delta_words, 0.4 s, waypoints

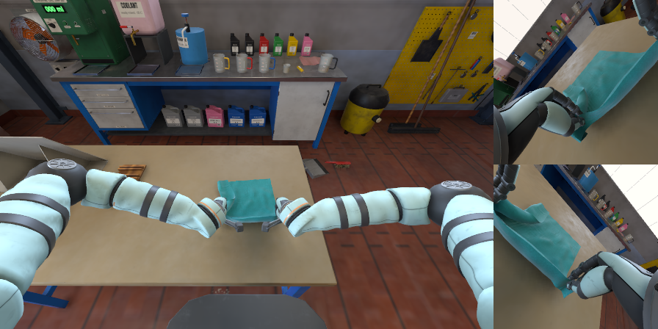R 110 581 311, 0 100 0, 0 0 100, 0, tips 14 38 103, 18 47 105, 3 42 103. L -81 582 313, 0 100 1, -1 1 -100, 0, tips 14 -37 102, 17 -49 105, 3 -44 103. Base. Head 0 45. Camera 1504, 0 72 69, 100 0 0

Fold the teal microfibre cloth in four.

R down 41 near 38 cw 1 tipright 1t504531480i497475486m502494496 L down 40 near 37 tipnear 1 ccw 1t504471481i499523488m502508495 B500500500
